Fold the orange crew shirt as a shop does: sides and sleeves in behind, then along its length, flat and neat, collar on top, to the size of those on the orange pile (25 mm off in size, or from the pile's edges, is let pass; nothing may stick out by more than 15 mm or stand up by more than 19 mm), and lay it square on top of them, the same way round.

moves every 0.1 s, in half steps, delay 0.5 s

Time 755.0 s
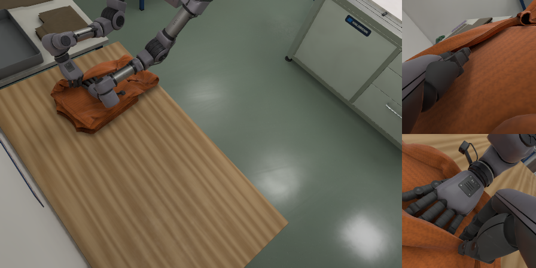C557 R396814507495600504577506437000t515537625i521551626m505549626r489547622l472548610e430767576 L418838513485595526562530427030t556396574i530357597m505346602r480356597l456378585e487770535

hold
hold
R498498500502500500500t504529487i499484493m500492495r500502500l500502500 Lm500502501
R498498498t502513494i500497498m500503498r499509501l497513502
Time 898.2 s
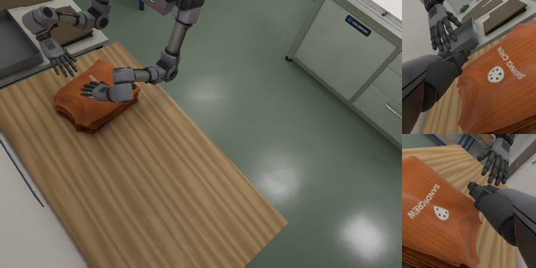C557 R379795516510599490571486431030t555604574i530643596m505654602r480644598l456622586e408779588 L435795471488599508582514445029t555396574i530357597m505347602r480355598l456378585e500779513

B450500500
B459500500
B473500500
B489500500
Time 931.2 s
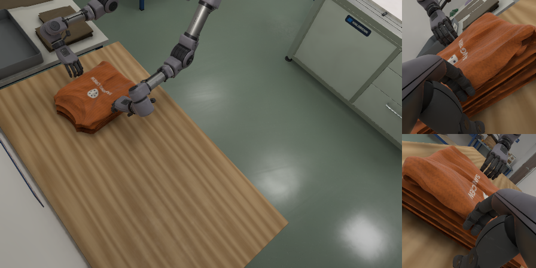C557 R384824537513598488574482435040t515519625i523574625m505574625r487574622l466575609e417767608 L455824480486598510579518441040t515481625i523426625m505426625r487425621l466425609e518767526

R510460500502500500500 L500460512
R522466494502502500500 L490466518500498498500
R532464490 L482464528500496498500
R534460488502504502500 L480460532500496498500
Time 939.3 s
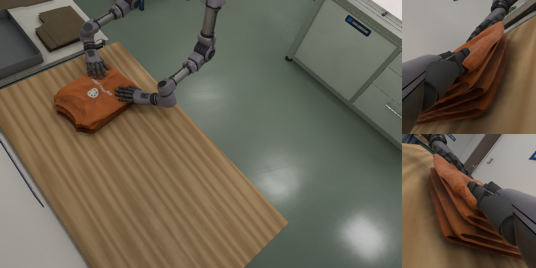C557 R411841548519588455534452419030t556604575i530644594m505653601r480645597l456622585e444783643 L461841508453588510586548483029t555396574i530357597m505347602r480355597l456378585e547783559

Lt501501501
Rr500498502l500499502
hold
Rt501500500i500496504
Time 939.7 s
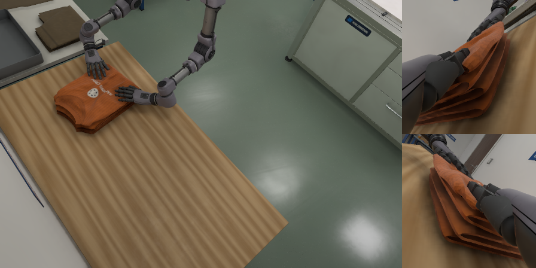C557 R411841548519587455534451420030t556604575i530644596m505654602r480645598l456622585e444783643 L461841508453588510586548483029t555396574i530357597m505347602r480355597l456378585e547783559

Rl500500501 L504514504
Ri499495505
hold
Rt501499500i499494506l500500499
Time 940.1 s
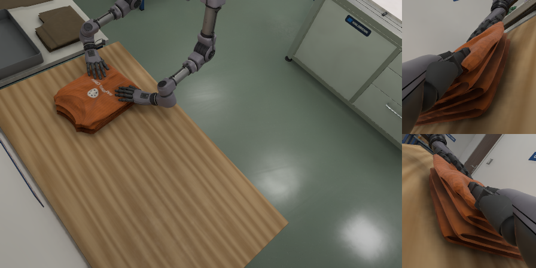C557 R411841548519587455534451420030t555604574i530644596m505653602r480644598l456622585e444783643 L461841508453588510586548483030t556396575i530357597m505347602r480356597l456378585e547783559

hold
Rt500499500l500501498 Lr500503504
hold
Rt501500501 Lt500500499
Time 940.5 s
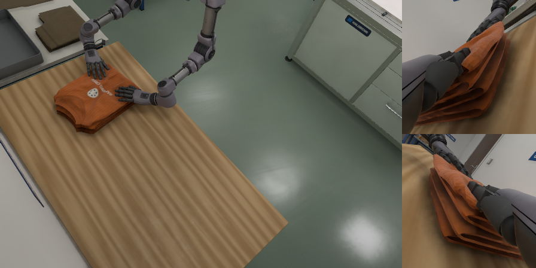C557 R411841548519587455534451420030t556604574i530644596m505653602r480645597l456622585e444783643 L461841508453588510586548483030t556396575i530357597m505347602r480356597l456378585e547783559

Rt500500501i499495506
Rt501500501l500502496 Ll500501501
Rt501500500l500502496
Rl499502495 Lt502501501
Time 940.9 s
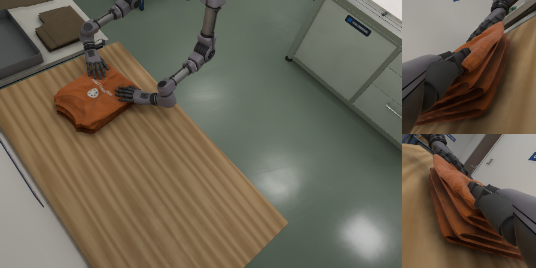C557 R411841548519587455534451420029t555604574i530643596m505653602r480644597l456621587e444783643 L461841508453588510586548483030t556396575i530357597m505347602r480355597l456378585e547783559

Rl499502495
R502512506t502499500l499503494 L504510504t503501501
R502504506r500499502l499504492 L504502504
R502492506t501499501l499504491 L504492504
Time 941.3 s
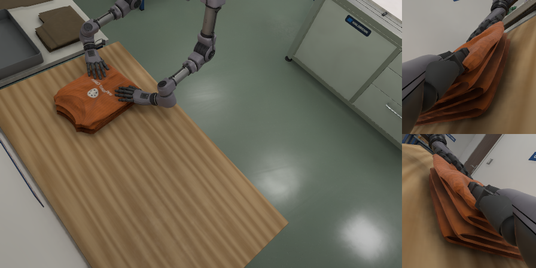C557 R411841548519587455534451420029t555604575i530644597m505653602r480644597l456622586e444783643 L461841508453588510586548483029t554396574i530357597m505347602r480355597l456378585e547783559

R502480504i499494506m500498502l499502495 L502480504
R502472504l500498502 L502468502
R502464502t499500500i500498502m500500499r500499500l501496507 L500462502r500501501
R500464500t499501499m500502498r500501499l501496507 L500464500t499500500r500499498l500499499
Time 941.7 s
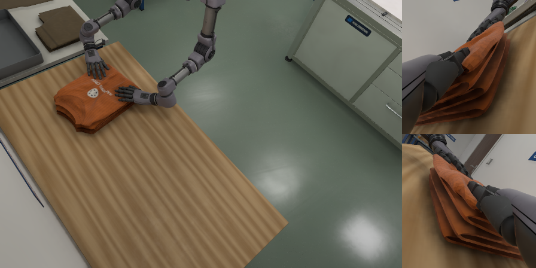C557 R411840548519588455534452419029t556604574i530643597m505653602r480645598l455624583e444783643 L461840508453588509586548483029t556396574i530357597m505347602r480355598l456378585e547783559

R498468500i500504496r500501498 L500468500t499499500r500497497
R500474502500498500500i501504495l500499501 L502476500
R506484508500492500500i501504496r500500499 L506486506500508500500r500499498
R510494512500484500500 L510494512500518500500t501500500r500499499
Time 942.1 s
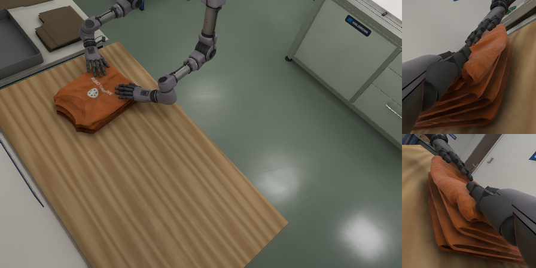C557 R412834549518589457534454418026t557603575i530638602m505651604r480643600l455625582e446784645 L462834509454589509587546483030t557397575i530357597m505347602r480358601l456379586e549784561

R512496518500476500500i500501499 L514496516500524500500t499500500r500500499
R514496522500470500500 L518496518500528500500t499500500
R516498524500468500500 L520496522500530498500t499500500
R516498522502470500500 L518496522500530498500t499499500
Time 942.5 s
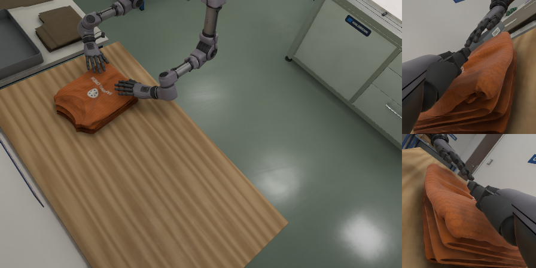C557 R412829550519589458537454419029t556604574i530642598m505653602r480644598l456622585e446784646 L462829509455589510587546481029t556396574i530357597m505347602r480355598l456378585e550783561

R514496518502474500500 L514496518500526500500t498499500
R512498516500480498500 L512500514500522500500t499500500
R506508510500488498500 L508508508
R502518504 L502518504t501500500
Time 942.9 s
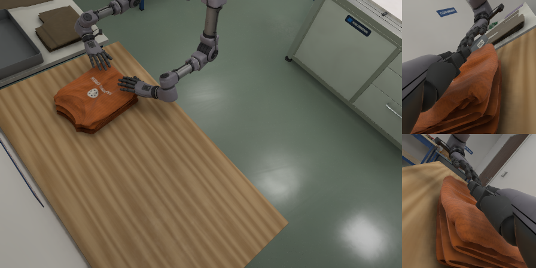C557 R415828554526589462553454429029t556604574i530643597m505653602r480644597l456622585e441783646 L466828514458589518581546464030t556397574i530357597m505347602r480356597l456378585e550783557

R500524500 L500526502
R500530500 L500530500
R500532500 L500530500
R502534500 L502532500
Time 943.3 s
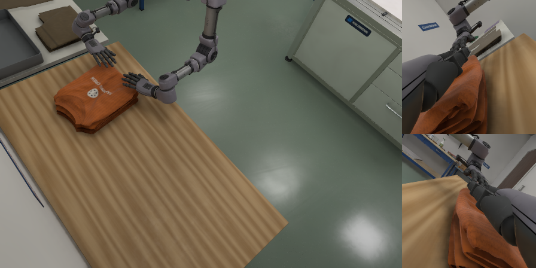C557 R418828558532589467563454437029t556604574i530643597m505653602r480644597l456622585e439783644 L469828517461589524575546452029t554396574i530357597m505347602r480355597l456378585e549782555

R502532500 L502534502t501500500
R500530500 L500532502
R500528502 L500526500
R502522502 L500520500t497499500
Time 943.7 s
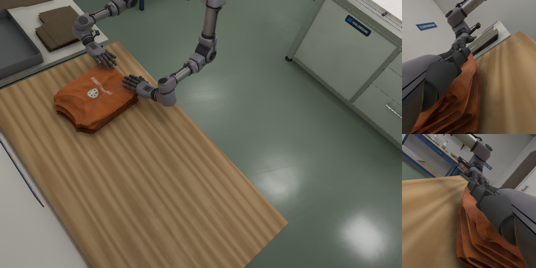C557 R418834558532589467563454437029t556604574i530643597m505653602r480644597l456622585e439782642 L469834517461589525575546452029t556396574i530357597m505347602r480355597l456378585e548782555

R502514502 L502512502t496499500
Rr500499502l501497504 L502506502t497499500
Rr500498503 Lt501500500l500502502
Rl501496505 Ll501502503
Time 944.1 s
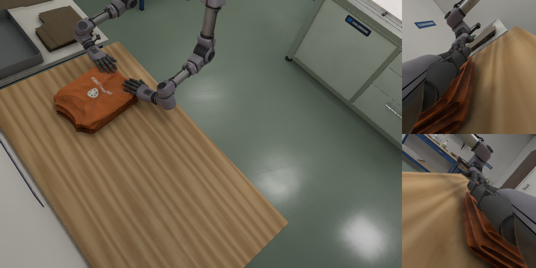C557 R418840558532589467563454437029t556604574i530643597m505653602r480645597l456623584e439782640 L469840517461589525575546452030t557396574i530357597m505347602r480355597l456378585e546782554

R502506502r500497504l501495506 Lm500499500r500500501l501503503
Lt501501500l501503504
Rl501495506
Rr500497504l501494506 Lt500500501r500501501
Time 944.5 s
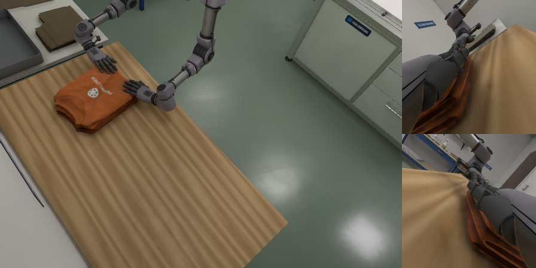C557 R418841558532588466563453438029t556604574i530643597m505653602r480646595l455624582e438782640 L469842517461589524574546452029t554395574i530357597m505347602r480355597l455376583e545782554

Rl501494506 Lm500500499
Rr500497503l501494506 Ll501503503
Rr500497503l501495506 Lm500501500
Rl501495506 Ll501503503
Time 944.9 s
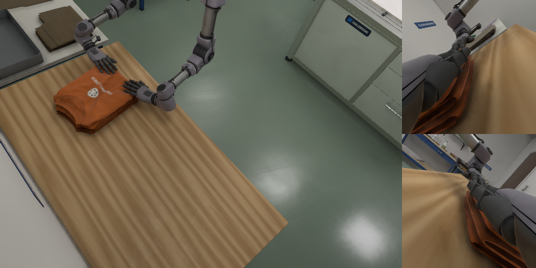C557 R418841558532588465563453438029t556604574i530643597m505653602r480646597l455624583e438782640 L469842517461589524574546452030t556396574i530357597m505346601r480355597l456377584e545782554

Rr500497502l501495506 Lm500501501l501503504
Rr500497502
Rr500497502
Rr500497501 L502504502l501504504
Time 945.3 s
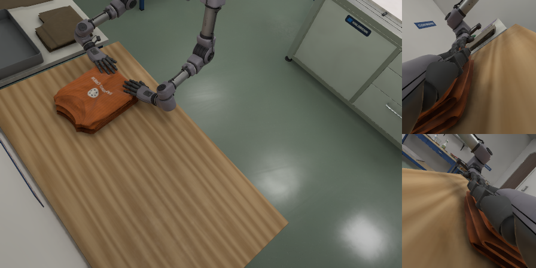C557 R418841557532588465563452439029t556604574i530643597m505653602r480644599l456622585e438782640 L469842517460589524574546452030t556396575i530357597m505346601r480355598l456378585e545782554

Rr500498500
Rr500500496
Rr500501497
R502506504r500499500 L502502502
R502496504 L502492502r500501500
R502484504 L502480502
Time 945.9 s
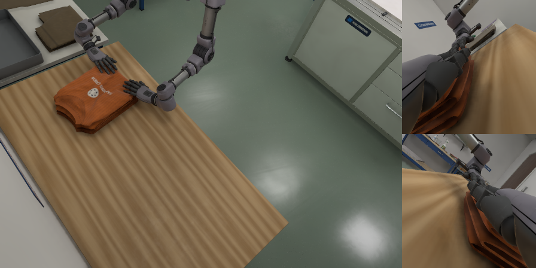C557 R418841557532588465563452439029t556604574i530643597m505653602r480644598l456622585e438782640 L469841517460589524574546452030t556396575i530357597m505347601r480355598l456378585e545782554

R502472504r500500501l501495505 L502468502r500500499
R502464502r500500502 L502460500l500501501
R500458500r500500502l500499501 L500458500r500499500l500498498
R500458500r500498503l499502498 L500460500l499497497
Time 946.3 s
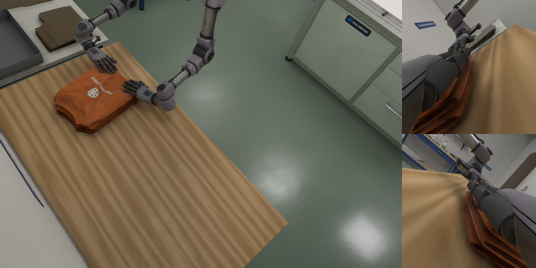C557 R418840558532588465563453438029t556604574i530643597m505653602r480644595l456622586e438782640 L469841517461589524574546452030t556396575i530357597m505347602r480356598l456379586e546782554

R500462500r500501500l499504496 L500464500
R498468500502500500500l499504496 L500468500
R492466492504500504500r500501499 L496466492498502496500
R486458486508500508500 L490458482496502490500
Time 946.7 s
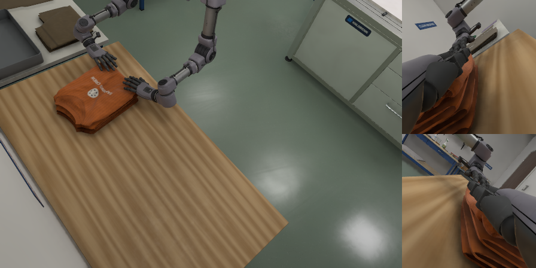C557 R418833558532589467563454437029t556604574i530643597m505653602r480644597l457617590e439783643 L469833517462589524575545452029t556396575i530357597m505347602r480355597l456381588e548783555

R480448480510500510500 L482448474492500486500
R476438476512498514500 L480438472490500484500
R474432474514498516500 L480432470488502484500
R474430472516500514500 L480430468488502482500
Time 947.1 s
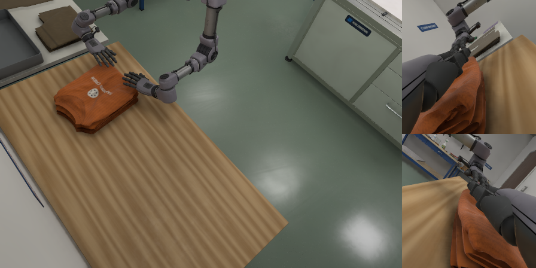C557 R418825558531590469563456436029t556604574i530643597m505653602r480645597l456622586e439783644 L469825517463590524575544451029t556396575i530357597m505347602r480355598l456378585e549782555

R474432474516500514500 L482432468490502482500
R474436476514498514500 L482436472490500484500
R480442480512498512500 L484444476490500486500
R484454484510500510500 L486456480494502488500
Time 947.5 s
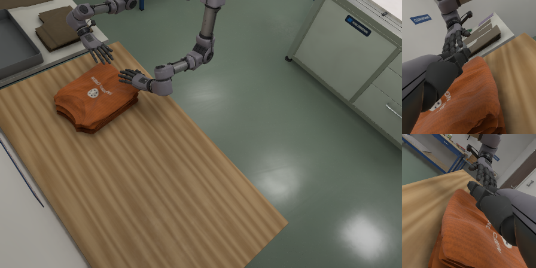C557 R412812553522595477568468434029t556604574i530643597m505653602r480644597l456622586e438782636 L465812511473595517579532448029t556396575i530357597m505347602r480355598l456378585e542782552

R490476492 L492476490496502492500
L498492496
hold
R502502500
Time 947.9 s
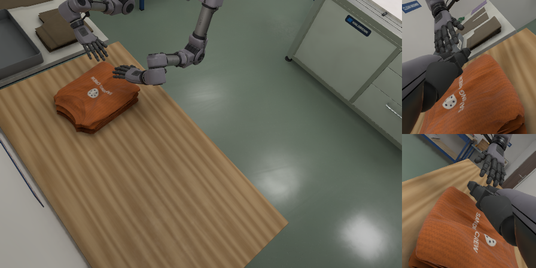C557 R407798549512598487571482431029t556604574i530643597m505653602r480644597l456622586e435779623 L462798504485598509582518445029t556396575i530357597m505347602r480355598l456378585e530779547

R500500496 L498500498
R490500486 L490500488
R480500476 L480500476
R472498466 L472498466
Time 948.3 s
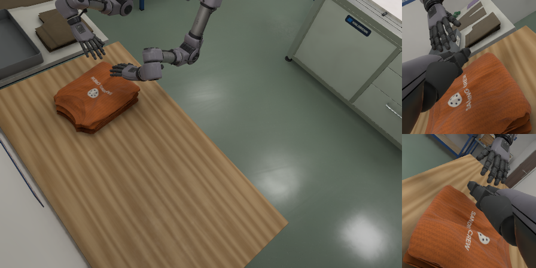C557 R405795548510599490571486431029t556604574i530643597m505653602r480644597l456622586e434778620 L461795503489599508582514444029t556396575i530357597m505347602r480355598l456378585e526778545

R470500462 L470500462
R472500464 L472500464
R476500470 L476500470
R486500484 L486500484
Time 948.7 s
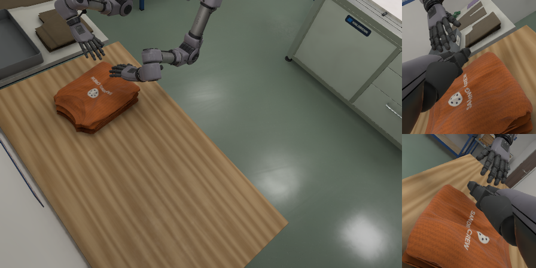C557 R403795545510599490571486431029t556604574i530643597m505653602r480644597l456622586e433777617 L459795500489599508582514444029t556396575i530357597m505347602r480355598l456378585e524777543

hold
hold
L502500500
hold
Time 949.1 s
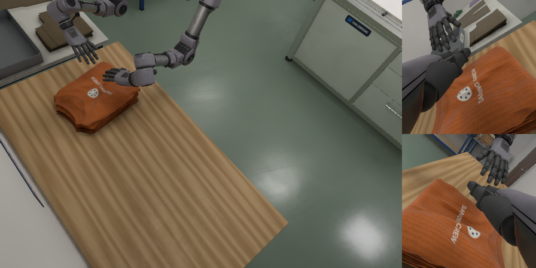C557 R397795537510599490571485431029t556604574i530643597m505653602r480644597l456622586e428773611 L453795492489599508582514444029t556396575i530357597m505347602r480355598l456378585e518773537

L500500498
L500500498
hold
hold
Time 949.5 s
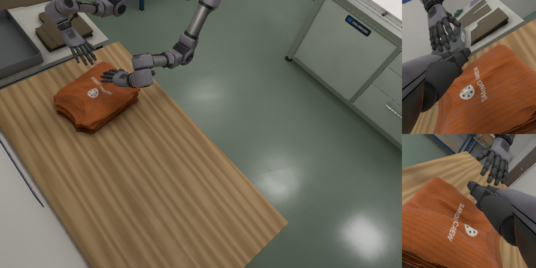C557 R397795537510599490571486431029t556604574i530643597m505653602r480644597l456622586e427772610 L453795492489599508582514444029t556396575i530357597m505347602r480355598l456378585e517772536

hold
R506512506498504498500 L502512502502494504500
R510526514494508496500 L502526502504490508500
R516538522492512494500 L506538504504488510500
R518542522490514494500 L506542504504486512500
R518546524488516492500 L506544504504484512500
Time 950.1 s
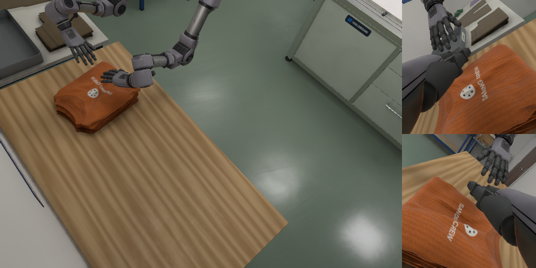C557 R397795537510599490571486431029t556604574i530643597m505653602r480644597l456622586e427772610 L453795492488599508582514444029t556396575i530357597m505347602r480355598l456378585e517772536

R520550526488516490500 L506550506506482514500
R520552528488518492500 L506552506506482514500
R522554528486518492500 L506554504504482514500
R522554528486518492500 L506554504504482514500
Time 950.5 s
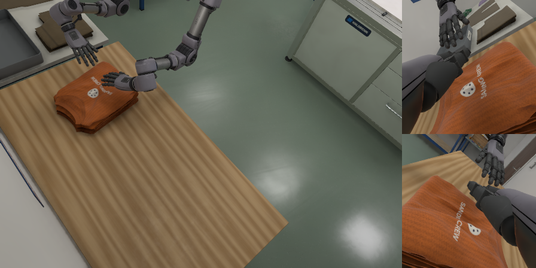C557 R400802540512598483564479426029t556604574i530643597m505653602r480644597l456622586e431777619 L453802492481598510585521452029t556396575i530357597m505347602r480355598l456378585e524775539

R520552528488518492500 L506552506506482514500
R520548526488516492500 L504546504506484514500
R518542522490514492500 L504542504504486512500
R514536520492514494500 L504538504502486510500
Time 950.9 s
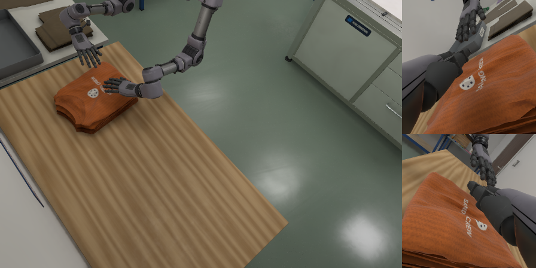C557 R405813546516595472552468421029t556604574i530643597m505653602r480644597l456622586e437782634 L454813493470595510588532465029t556396575i530357597m505347602r480355598l456378585e532779544

R512532516492512496500 L504532504502488508500
R510528508 L502526504
R504526502 L498524500500498502500
R500526496 L496526498
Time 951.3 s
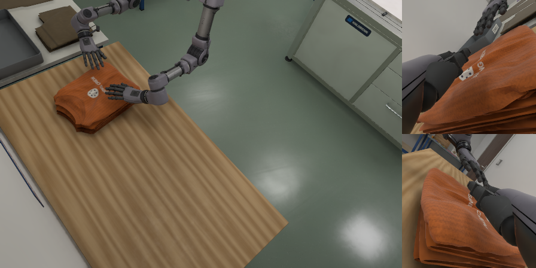C557 R409824551518591462540458418029t556604574i530643597m505653602r480644597l456622586e443783646 L454824494460591510588542478029t556396575i530357597m505347602r480355598l456378585e538781547

R502528498 L498528500
R502530500 L498530502
R502532500 L498532502
R500526498 L498528502
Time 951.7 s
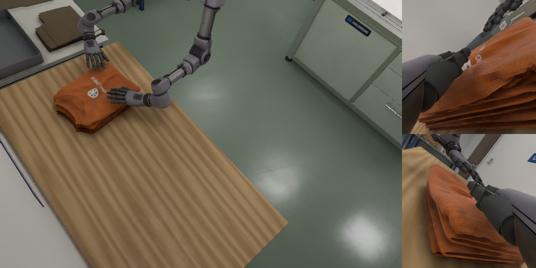C557 R411830553517589458535455418029t556604574i530643597m505653602r480644597l456622586e445783649 L455830495456589509588545483029t556396575i530357597m505347602r480355598l456378585e540781549

R502522498500500500500 L500522502
R502514498 L498512502t500500499
R504506498 L496506504
R506506496 L494504506
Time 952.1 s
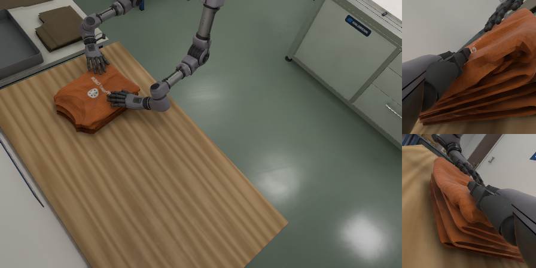C557 R411837552517589458535455418029t556604574i530643597m505653602r480644597l456622586e445783647 L454836495455589509588545483029t556396575i530357597m505347602r480355598l456378585e538781548

R508506496t499500500i500499502 L494504506t501500500
R508506496 L496504506
R508506496i500498502 L496504504t501500500
R506508498t500500501m500498502r500499501 L498508502
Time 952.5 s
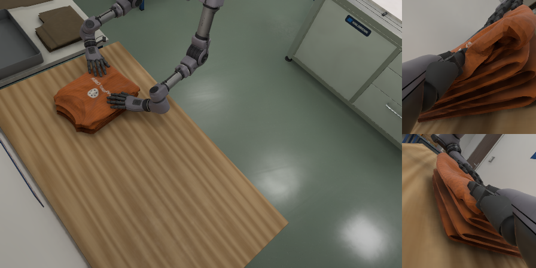C557 R411839552518589457535454418030t556604574i530644596m505654601r480645597l456622586e445783646 L453839495455589509587546483029t555396574i530357597m505347602r480355598l456378585e537781548

R504512500i500498502r500499502 L500510502m500500501
R504514500t501500501l500500499 L502510502
R504514502 L502512502
Rt501500500i500497503m500497503 Lr500501500
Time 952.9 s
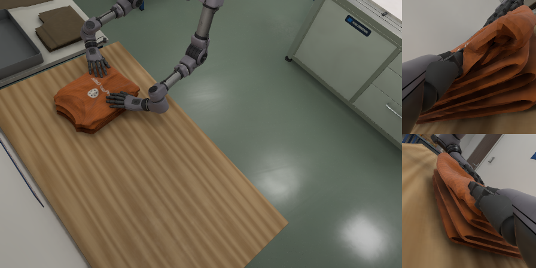C557 R412840551518588457534453419030t555604574i530644596m505654601r480645597l456622586e446784645 L452840496455589509587546484029t555396574i530357597m505347602r480355598l456378585e536781548

Rt501499500 Lt501501501
Rm500497504r500498503
Rt499500500i500497504m500497504l500499501
Rr500498502
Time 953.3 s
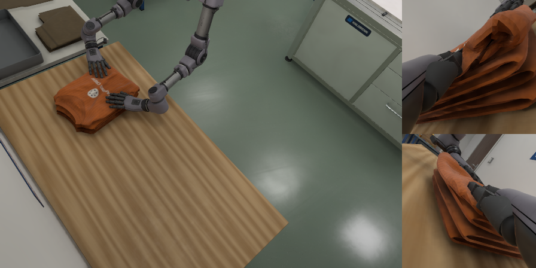C557 R413841550518588456534452419031t556604575i530644596m505655600r480646597l456622585e446784645 L452841496454588509587547484030t555396574i530357597m505346601r480355597l456378585e536780548

Rt498501500m500496504r500497502 Lm500502502
Ri500496504m500496504
Rt500500499r500498502l500500501 Lr500500501
Rt500500499r500497501 Li500501501
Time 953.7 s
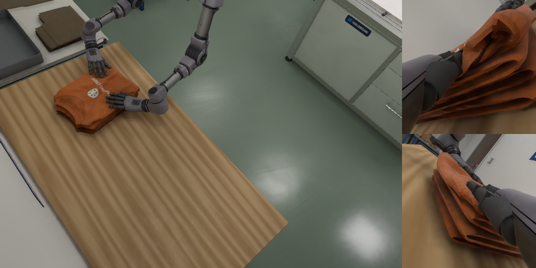C557 R413841550518588456534452419031t557603575i530644596m505654601r480646597l456622584e446784645 L452841496454588510587547484030t556396574i530357597m505346601r480355597l456378585e536780548

R504514504 Lr500501502
Rr500499498
Rt500500501m500497504
Rr500498502
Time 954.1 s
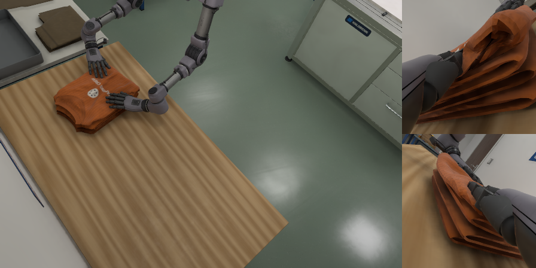C557 R412840550518588455534452419029t555604574i530643597m505653602r480644599l456622585e445784645 L452841496454588510587547484030t556396574i530357597m505347602r480355597l456378585e536780547

hold
Rm500496505 Li500500501
Ri500496504r500497504l500499500
R504510504
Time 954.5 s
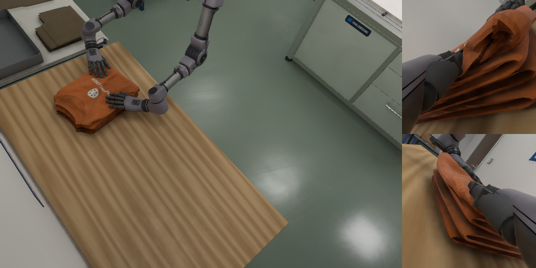C557 R413841550518588455534452419030t555604574i530643596m505654601r480644596l456622585e445784645 L452841496454588510587547484029t556396574i530357597m505347602r480355598l456378585e536780548

R504502504i500496504r500497504 L502500504
R504492504m500496504r500498503 L502488504
R502480504i500497504 L502478502
R502470502r500500501 L500468502t500500499i500501500r500500499
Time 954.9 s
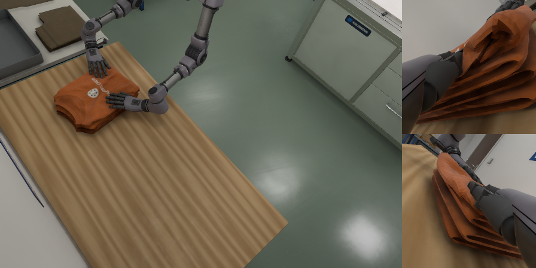C557 R413840550518588455534452419030t556604574i530643596m505654602r480644597l456622585e445784645 L452841496454588510587547484030t556396574i530356596m505347602r480355598l456378585e536780548

R502464500i500500501m500499501r500501499 L500464500i500500499m500499499
R500464500i500502498m500502498r500502498 L500464500i500500499r500499499
R500470500i500503497m500503497 L500470500i500501500
R498474498i500502497m500503497 L502474502i500501500
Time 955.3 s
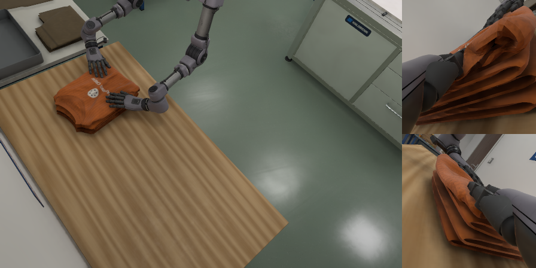C557 R413838551518588457534453418027t555604574i530641599m505651605r480642600l456621585e446784646 L452838497455589509587546484029t556396575i530357598m505347603r480356598l456378585e536781549

R486484488 L514484510t500500501i500497496
R472494474 L526494522i501495494
R462498464 L534498532
R458498463 L538498536
